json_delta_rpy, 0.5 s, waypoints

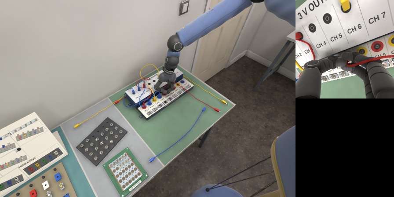R 569 -610 61, 15 7 -99, -91 -37 -17, 0, tips 0 -6 155, 15 0 157, -15 0 157. Base. Camera 494 119 921, 15 -60 -79, -98 -20 -4

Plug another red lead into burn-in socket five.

{"arm": {"position": {"x": -0.5, "y": -0.6, "z": -5.2}, "rotation": {"roll": 0.1, "pitch": 0.1, "yaw": 0.0}, "thumb": {"thumb_x": 0.0, "thumb_y": -4.3, "thumb_z": 0.2}, "index": {"index_x": 0.0, "index_y": 8.3, "index_z": 0.1}, "middle": {"middle_x": 0.0, "middle_y": 8.3, "middle_z": 0.1}}, "base": {"forward": -0.1, "left": 0.0, "turn_left": 0.0}}
